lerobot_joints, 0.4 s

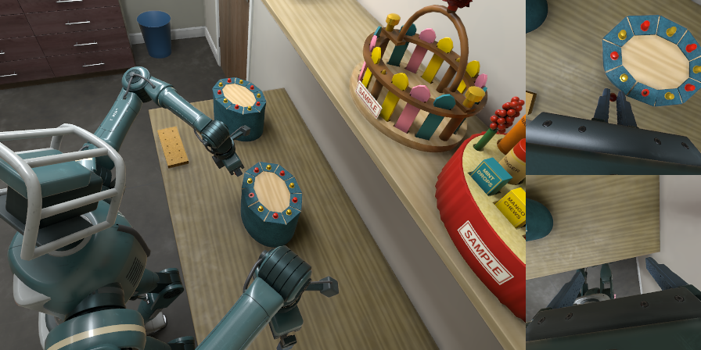R joints -14 140 38 92 -41 100 -151, 385 -288 413, 0 0 -100, 0 -100 0, 110. L joints 121 50 -110 114 -88 81 -109, 470 215 221, 33 6 -94, 15 -99 -1, 13. Torso joints 345. Base. Camera 263 -437 1080, 26 56 -79, 94 -33 7
{"right_j1.pos": -13.8, "right_j2.pos": 139.7, "right_j3.pos": 37.7, "right_j4.pos": 91.6, "right_j5.pos": -40.8, "right_j6.pos": 100.1, "right_j7.pos": -150.5, "right_grip.pos": 100, "left_j1.pos": 121.5, "left_j2.pos": 49.8, "left_j3.pos": -109.5, "left_j4.pos": 113.9, "left_j5.pos": -88.2, "left_j6.pos": 80.6, "left_j7.pos": -109.0, "left_grip.pos": 12, "t1.pos": 344.9, "forward.pos": 0.0, "left.pos": 0.0, "turn_left.pos": 0.0}

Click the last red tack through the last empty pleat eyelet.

{"right_j1.pos": -13.8, "right_j2.pos": 139.7, "right_j3.pos": 37.7, "right_j4.pos": 91.6, "right_j5.pos": -40.8, "right_j6.pos": 100.1, "right_j7.pos": -150.5, "right_grip.pos": 100, "left_j1.pos": 116.7, "left_j2.pos": 38.7, "left_j3.pos": -106.8, "left_j4.pos": 106.3, "left_j5.pos": -88.0, "left_j6.pos": 77.2, "left_j7.pos": -112.0, "left_grip.pos": 0, "t1.pos": 344.9, "forward.pos": 0.0, "left.pos": 0.0, "turn_left.pos": 0.0}
